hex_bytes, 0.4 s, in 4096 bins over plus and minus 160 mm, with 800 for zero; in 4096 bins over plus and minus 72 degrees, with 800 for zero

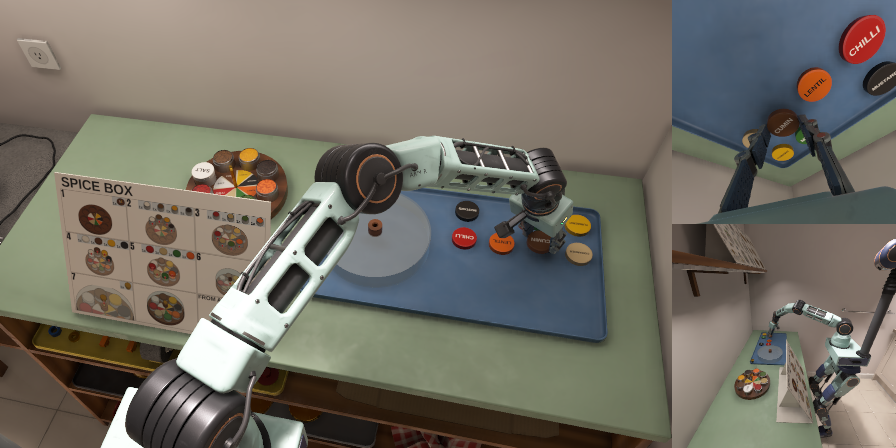R 363 991 722, 26 94 24, -70 1 72, 50. Base. Camera 1043, -4 79 61, 100 6 0

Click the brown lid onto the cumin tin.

8DCB8459E800800800B48800800800
